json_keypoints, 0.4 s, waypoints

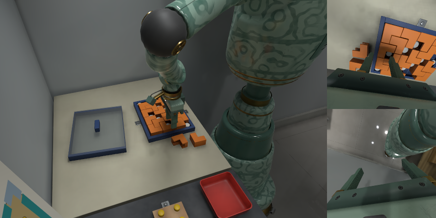R 131 -282 784, -26 4 -96, 3 100 3, 110. L 185 370 815, 0 -1 -100, 85 -53 1, 44. Base. Camera -202 898 1410, 48 -60 -64, -78 -63 0
{"right": {"points": [162.3, -286.6, 900.1, 128.7, -347.2, 782.5, 132.4, -217.3, 786.4]}, "left": {"points": [184.9, 371.4, 935.0, 212.6, 353.1, 815.3, 158.1, 386.8, 814.7]}, "base": [0.0, 0.0, 0.000]}

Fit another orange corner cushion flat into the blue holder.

{"right": {"points": [162.2, -286.7, 900.0, 128.6, -347.2, 782.4, 132.4, -217.4, 786.3]}, "left": {"points": [102.9, 358.9, 927.1, 137.2, 334.8, 807.5, 69.4, 380.1, 806.7]}, "base": [-0.1, 0.0, 0.000]}
